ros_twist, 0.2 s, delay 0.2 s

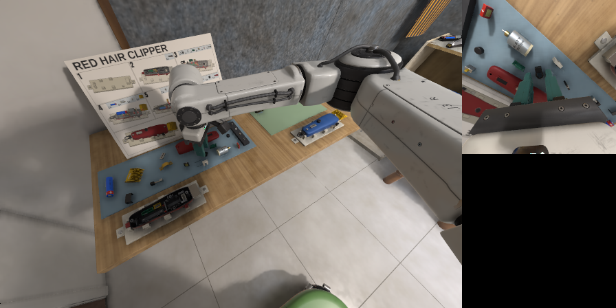R 836 96 886, 0 0 -100, -77 63 0, 27. Base. Head -28 54. Camera 507 161 1305, 51 -27 -81, -47 -88 0

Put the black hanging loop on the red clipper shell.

twist: {linear: {x: 0.001, y: -0.001, z: -0.021}, angular: {x: 0.00, y: 0.00, z: 0.00}}
gripper: {position: 0.027}
cmd_vel: {linear: {x: 0.000, y: 0.000}, angular: {z: 0.00}}
head: {pan: 0.00, tilt: 0.00}
